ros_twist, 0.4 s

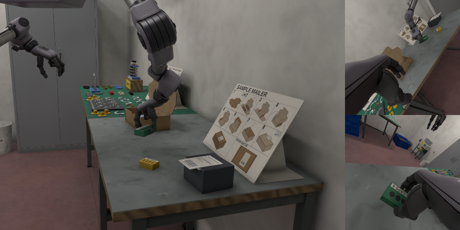R 177 -314 87, 0 0 -100, 35 94 0, 42, tips 15 18 124, 23 75 126, 5 75 125, -12 42 56, -27 39 52. L 316 173 270, 20 -15 -97, -15 97 -18, 52, tips 15 -13 124, 24 -80 126, 5 -81 125, -11 -40 67, -27 -37 59. Base. Camera -971 -627 420, 96 17 -23, 18 -98 3

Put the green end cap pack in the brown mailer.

right_twist: {linear: {x: 0.182, y: 0.038, z: 0.154}, angular: {x: 0.01, y: 0.00, z: -0.34}}
right_gripper: {position: 0.028}
right_thumb: {thumb_x: 0.000, thumb_y: 0.000, thumb_z: 0.000}
right_index: {index_x: 0.000, index_y: 0.000, index_z: 0.000}
right_middle: {middle_x: 0.000, middle_y: 0.000, middle_z: 0.000}
right_ring: {ring_x: 0.000, ring_y: 0.000, ring_z: 0.000}
right_little: {little_x: 0.000, little_y: 0.000, little_z: 0.000}
left_twist: {linear: {x: 0.000, y: 0.000, z: 0.000}, angular: {x: 0.00, y: 0.00, z: 0.00}}
left_gripper: {position: 0.052}
left_thumb: {thumb_x: 0.000, thumb_y: 0.000, thumb_z: 0.000}
left_index: {index_x: 0.000, index_y: 0.000, index_z: 0.000}
left_middle: {middle_x: 0.000, middle_y: 0.000, middle_z: 0.000}
left_ring: {ring_x: 0.000, ring_y: 0.000, ring_z: 0.000}
left_little: {little_x: 0.000, little_y: 0.000, little_z: 0.000}
cmd_vel: {linear: {x: 0.000, y: 0.000}, angular: {z: 0.000}}
